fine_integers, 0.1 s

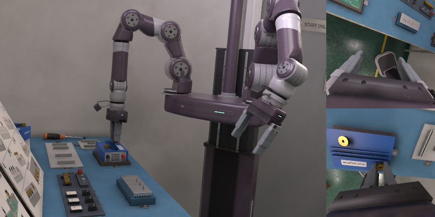R 242 -362 79, 1 0 -100, -28 -96 0, 19. L 420 300 216, 21 -38 -90, -47 -85 25, 94. Base. Camera 1382 687 431, -81 -57 -14, -59 81 7
24202,-36187,7910,31081,-4501,121,1879,41994,29969,21579,27059,-6264,4275,9400,0,0,0

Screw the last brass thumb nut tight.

24078,-36198,7951,31093,-4364,90,2879,41966,29967,21597,27054,-6264,4282,9400,-2,-3,2
